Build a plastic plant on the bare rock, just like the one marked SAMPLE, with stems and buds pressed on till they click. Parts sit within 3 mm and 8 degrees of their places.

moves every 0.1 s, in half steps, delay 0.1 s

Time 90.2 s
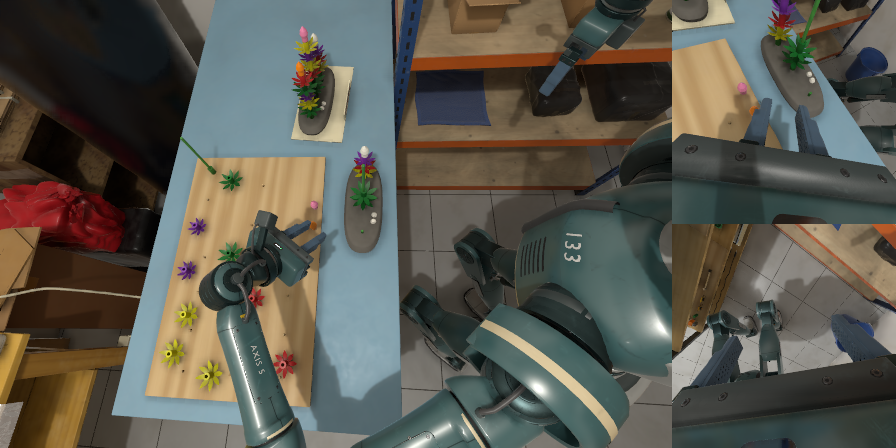C570 R602622368501600500573500568110e676571364 L475641297549564559577500436030e482616198

L422524431498490501500
L422522431500490500500
L422522431500490500500
L422524433498490501500
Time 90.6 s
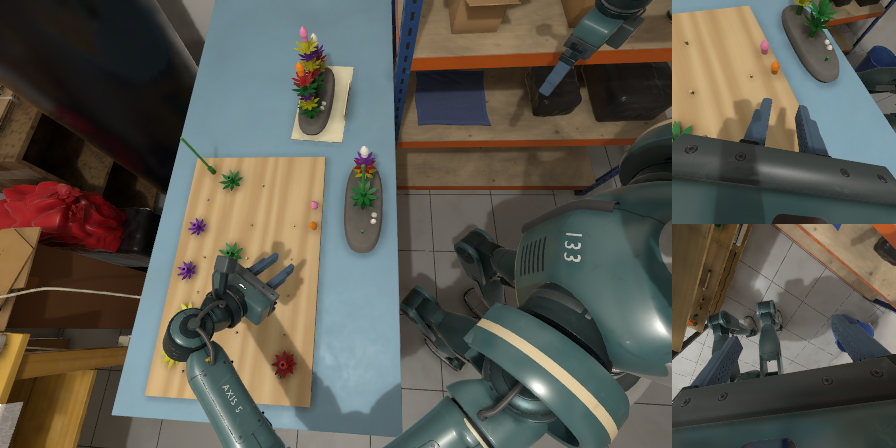C570 R602622368501600500573500568110e676571364 L459646282544564563582500442030e485615193

L422524433498490501500
L428520438500492500500
L439518449500492500500
L464512469
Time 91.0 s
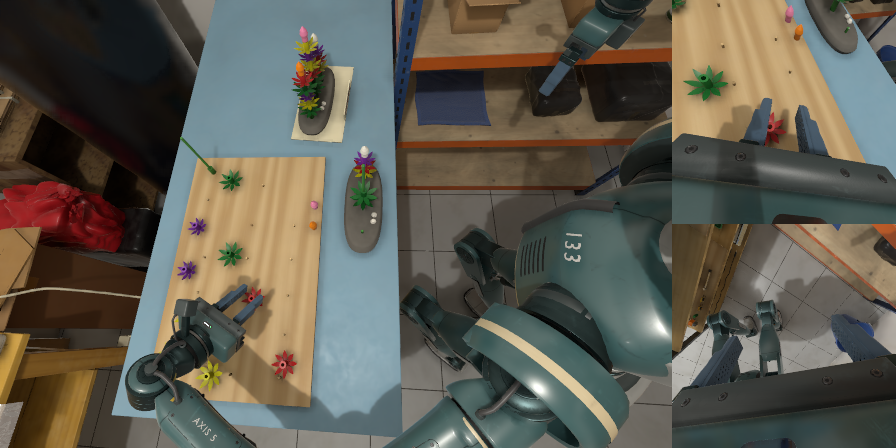C570 R602622368501600500573500568110e676571364 L442651268540564566585500448030e485616194

L483506486
hold
hold
hold
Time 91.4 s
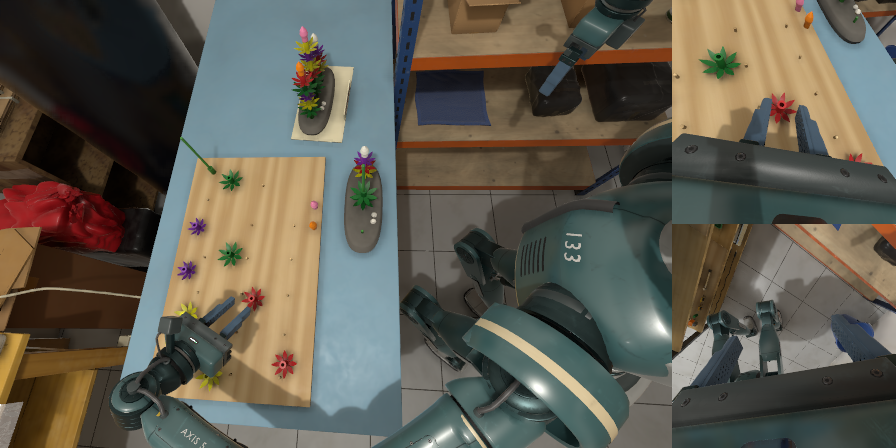C570 R602622368501600500573500568110e676571364 L437652264539564566586500450030e484617195

hold
L505514509
L511530518500498500500
L514536521
L511530518
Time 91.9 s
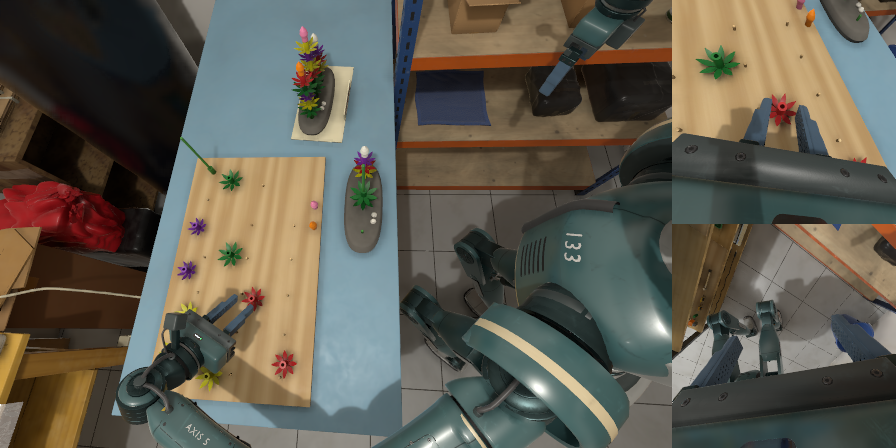C570 R602622368501600500573500568110e676571364 L438655266538564566587500450030e484617195

L508524514
L508520512
L504512507
hold
